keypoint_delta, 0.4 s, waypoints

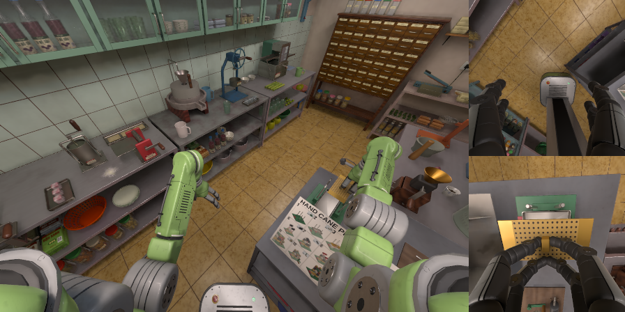R 530 637 401, 0 100 0, 73 0 68, 7, tips 18 -13 146, 18 10 145, -18 5 145, -18 -5 145. L -145 622 322, 0 100 0, 100 0 -1, 126, tips 18 74 147, 18 -74 147, -18 -74 147, -18 74 147. Base. Camera 836, 0 72 69, 100 0 0

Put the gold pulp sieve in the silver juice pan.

R499595503507499502497499492t500520490i500471483m500471482r500529482 B500500500
